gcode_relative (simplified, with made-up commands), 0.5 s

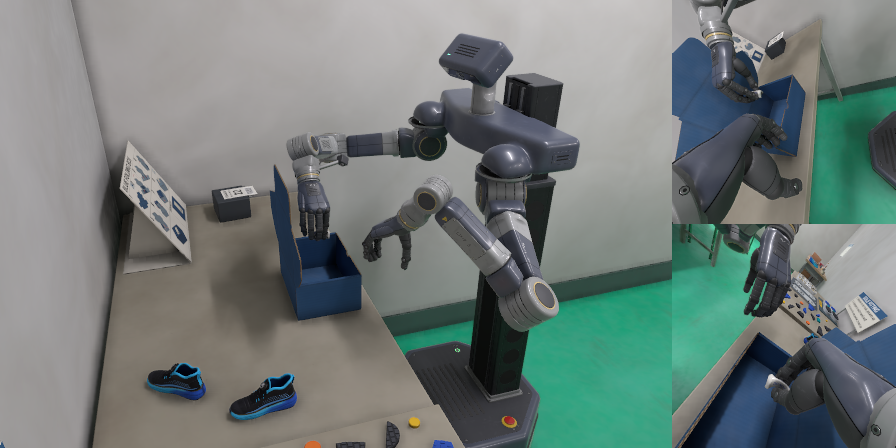R 494 55 145, 2 10 -99, 1 99 10, 5, tips 16 29 125, 21 48 125, 4 50 126, -12 48 122, -27 49 109. L 358 200 132, 0 0 -100, -57 82 0, 63, tips 15 -8 125, 21 -86 126, 4 -85 125, -12 -86 122, -27 -88 109. Base. Camera 777 1267 816, -23 -86 -46, -96 27 -2

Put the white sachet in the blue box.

T1 G91 G1 X11.3 Y56.7 Z-36.4 A0.5 B0.8 C0.9 S0.2
T2 G91 G1 X-0.1 Y0.6 Z-0.1 A-0.1 B0.0 C0.0 S62.7
